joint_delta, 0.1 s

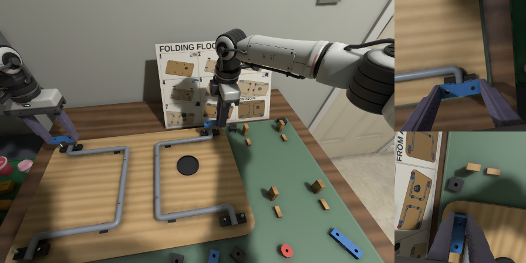R joints 88 20 -98 59 -87 82 -52, 593 -159 83, 0 0 -100, -100 -1 0, 21. L joints 89 40 -100 58 -85 81 17, 588 357 85, 0 0 -100, 0 100 0, 67. Torso joints 371. Base. Camera 148 -11 538, 66 -10 -74, -14 -99 0

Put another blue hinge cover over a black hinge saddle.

R498493500498499498504492 L495495500491500496496492 B500500500
